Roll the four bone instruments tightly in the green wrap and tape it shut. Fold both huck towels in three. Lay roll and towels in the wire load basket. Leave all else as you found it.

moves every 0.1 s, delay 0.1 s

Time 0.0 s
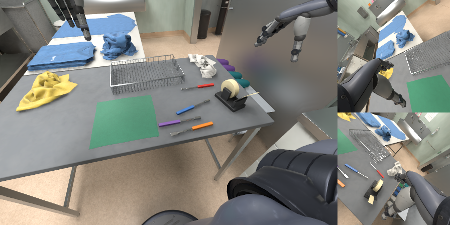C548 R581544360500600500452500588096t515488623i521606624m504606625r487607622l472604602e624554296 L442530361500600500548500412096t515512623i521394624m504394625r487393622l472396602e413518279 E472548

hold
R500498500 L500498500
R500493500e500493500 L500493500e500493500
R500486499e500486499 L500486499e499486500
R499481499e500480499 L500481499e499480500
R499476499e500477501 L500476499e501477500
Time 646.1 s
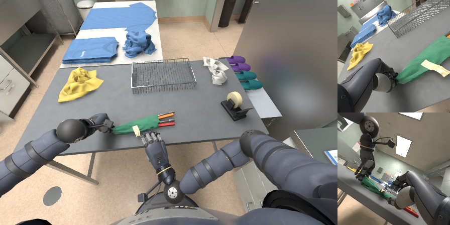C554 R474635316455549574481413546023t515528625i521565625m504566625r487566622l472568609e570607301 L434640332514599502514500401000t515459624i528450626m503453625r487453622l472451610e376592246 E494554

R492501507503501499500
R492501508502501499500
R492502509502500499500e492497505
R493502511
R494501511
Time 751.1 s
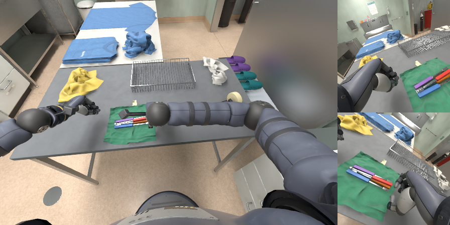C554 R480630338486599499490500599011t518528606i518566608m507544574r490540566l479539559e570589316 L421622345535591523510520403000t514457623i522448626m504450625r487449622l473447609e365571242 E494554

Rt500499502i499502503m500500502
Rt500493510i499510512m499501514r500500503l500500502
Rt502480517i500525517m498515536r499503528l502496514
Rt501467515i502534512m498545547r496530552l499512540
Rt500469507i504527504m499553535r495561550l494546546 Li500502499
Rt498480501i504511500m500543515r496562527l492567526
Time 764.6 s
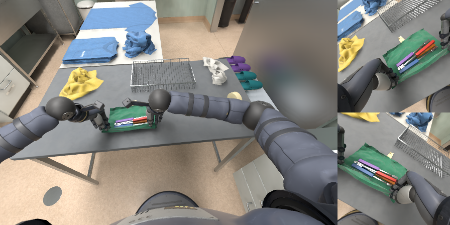C554 R479634338487595470485528595000t514540625i521552626m504551625r488547622l472549609e569588317 L431634332519595473505472404000t514458625i523448626m503449626r487453622l472451609e372581258 E494554

R499496508493500499500 L500497507493500500500
R499497508493500499500 L499497508493500500500
R500498508493500499500 L499497508493500500500
R500498509493500499500 L499498507493500499500
R499499508493500499500 L500500507494500499500
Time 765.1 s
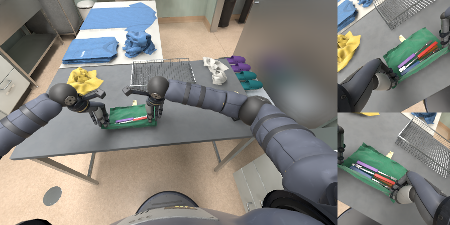C554 R479632342489590458485540590000t514540625i521552626m504551625r488547622l472549609e566585319 L430632336520590461505459409000t514458625i523448626m503449626r487453622l472451609e376582266 E494554

R499500508494500498500 L500500508494500500500
R500501508494500498500 L499501508493500500500
R500501508493500499500 L499501508493500500500
R500501509493500499500 L499502508493500500500
R499501509493500499500 L500502508493501500500
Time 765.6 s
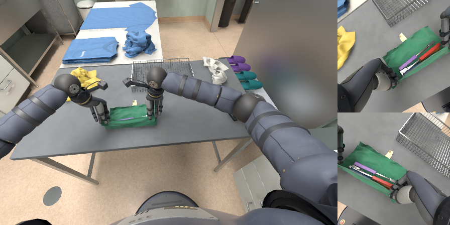C554 R478633347491584447487552584000t514540625i521552626m504551625r488547622l472549609e561584320 L430633340520584450505448415000t514458625i523448626m503449626r487453622l472451609e380583273 E494554

R499502509494500499500 L500502508493500500500
R499503509494500499500 L499503508494500500500
R499503508493500499500 L499504508494500500500
R500504508493500499500 L499504508493500500500
R499504509493500499500 L499505508493500500500
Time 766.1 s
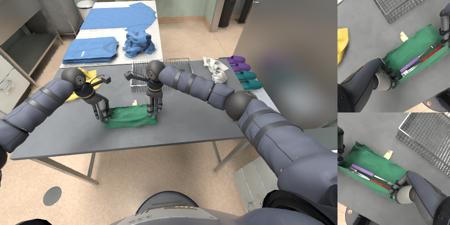C554 R478634351493577436488563577000t514540625i521552626m504551625r488547622l472549609e554582321 L430634344520577439504437422000t514458625i523448626m503448626r487453622l472451609e386584281 E494554

R499504509494500499500 L499506508493500500500
R499504508494500499500 L500505507494500499500
R500504507495500499500 L500504506495500500500
R500503505496500499500 L499504505496500500500
R500502503497500500500 L500503504497500500500
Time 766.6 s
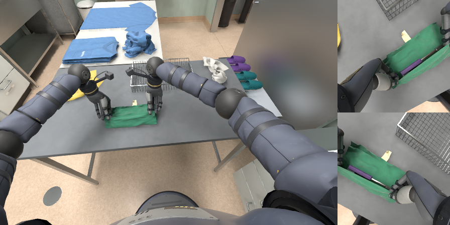C554 R478636355494569428489571569000t514540625i521552626m504551625r488547622l472549609e546580321 L429637347521570431504429429000t514458625i523448626m503448626r487453622l472451609e392584288 E494554

R500501502
hold
hold
R500501501500500499500 L499501501
R500503502 L499503503
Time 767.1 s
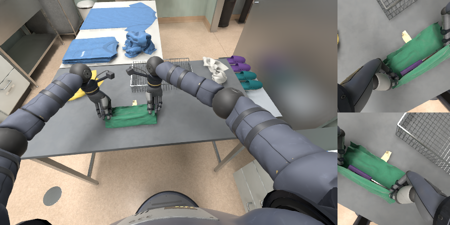C554 R477636355494568427489572569000t514540625i521552626m504551625r488547622l472549609e545580321 L429637348521569430504428430000t514458625i523448626m503448626r487453622l472451609e393584289 E494554

R500504503 L500504504
R500504503 L500503503
R500503503 L500503503
R500502503 L499503503
hold
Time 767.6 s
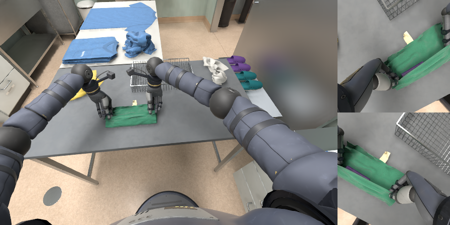C554 R477638357495568427489572568000t514540625i521552626m504551625r488547622l472549609e542579321 L429639350521569430504428430000t514458625i523448626m503448626r487453622l472451609e395584290 E494554

R500501501500501500500
hold
hold
L501500500499500500500
Rt502508497i500494498m500500499r499504500l500503500 Lt502493498i498505498m501501499r500496500l500497500
